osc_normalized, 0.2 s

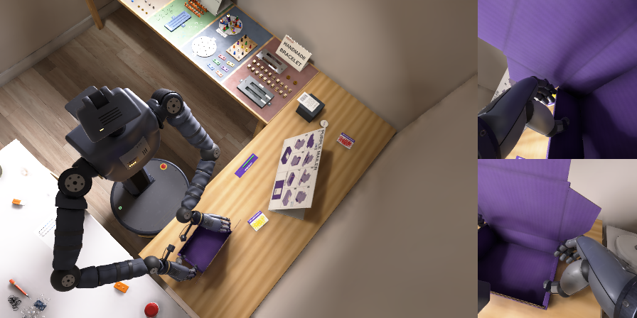R 527 -154 86, -3 48 -88, 100 3 -2, 53, tips 18 14 125, 22 81 126, 4 81 125, -13 81 121, -28 83 109. L 524 68 70, 24 38 -89, -89 -28 -36, 51, tips 17 -21 124, 17 -94 124, 4 -79 125, -12 -81 121, -28 -83 109. Base. Camera 630 -170 1683, -16 33 -93, 75 65 10

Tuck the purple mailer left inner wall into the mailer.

[0.000, 0.000, 0.000, 0.000, 0.000, 0.000, 0.21, -0.008, -0.004, -0.005, 0.000, 0.000, 0.000, 0.000, 0.000, 0.000, 0.000, 0.000, 0.000, 0.000, 0.000, 0.000, 0.000, 0.000, 0.000, 0.000, 0.000, 0.000, 0.18, 0.000, 0.006, -0.002, -0.001, -0.006, 0.001, 0.000, 0.000, 0.000, 0.000, 0.000, 0.000, 0.000, 0.000, 0.000, 0.000, 0.000, 0.000]
